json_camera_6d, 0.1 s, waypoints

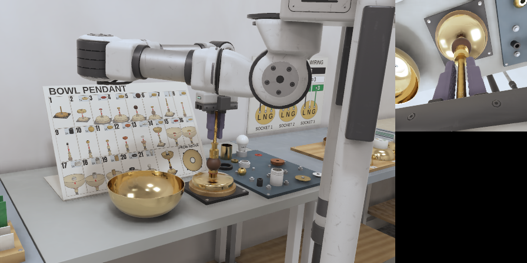R 49 9 1109, -4 97 23, 86 -8 50, 17. Base. Camera 425, 4 -97 -23
{"arm": {"position": [0.049, 0.009, 1.109], "rotation": [-0.504, -0.223, 0.835, 0.863, -0.080, 0.499], "gripper": 0.017}, "base": [0.000, 0.000, 0.000]}

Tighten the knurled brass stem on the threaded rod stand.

{"arm": {"position": [0.049, 0.008, 1.109], "rotation": [-0.786, -0.177, 0.593, 0.617, -0.157, 0.771], "gripper": 0.000}, "base": [0.000, 0.000, 0.000]}
